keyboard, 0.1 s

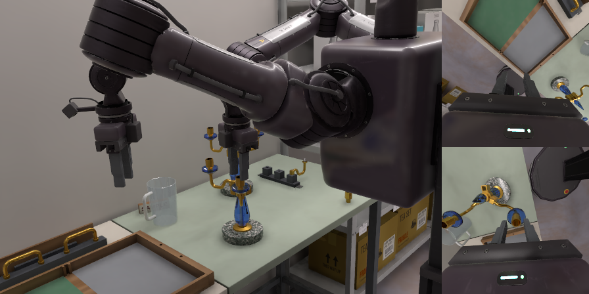R 23 408 1060, -1 100 3, 51 3 -86, 35. L -216 327 858, 1 100 0, 16 0 99, 35. Base. Camera 638, -2 30 95, 100 6 0

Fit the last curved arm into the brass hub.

R> d3 r7 w7
